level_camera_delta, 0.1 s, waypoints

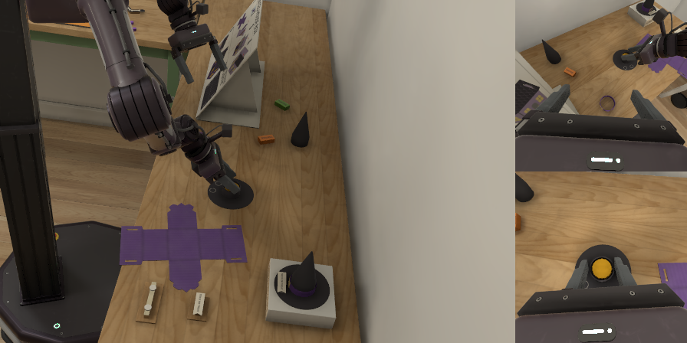R 59 923 1083, 65 75 13, 20 0 -98, 47. L -37 761 1331, 51 71 -49, -69 0 -73, 110. Base. Camera 965, 8 63 77, 99 -13 0

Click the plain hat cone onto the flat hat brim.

R499496500500499501500 L500500499 B499500500
